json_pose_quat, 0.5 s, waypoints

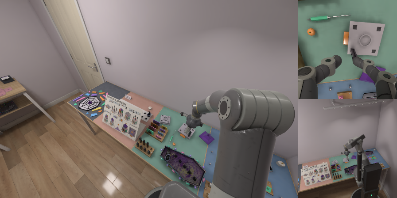R 560 171 140, 5 -1 -100, 99 -15 5, 23, tips 0 -24 175, 30 123 158, 0 22 178, -30 121 160. Base. Head 33 42. Camera 10 202 868, 62 41 -66, 55 -83 0
{"arm": {"position": [0.560, 0.171, 0.140], "rotation": [0.019, 0.759, 0.650, 0.018], "gripper": 0.023, "thumb": [0.000, -0.024, 0.175], "index": [0.030, 0.123, 0.158], "middle": [0.000, 0.022, 0.178], "ring": [-0.030, 0.121, 0.160]}, "base": [0.000, 0.000, 0.000], "head": [0.583, 0.726]}

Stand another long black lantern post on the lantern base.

{"arm": {"position": [0.417, 0.301, 0.162], "rotation": [0.019, 0.729, 0.684, 0.017], "gripper": 0.024, "thumb": [0.000, -0.025, 0.175], "index": [0.030, 0.124, 0.157], "ring": [-0.030, 0.126, 0.156]}}
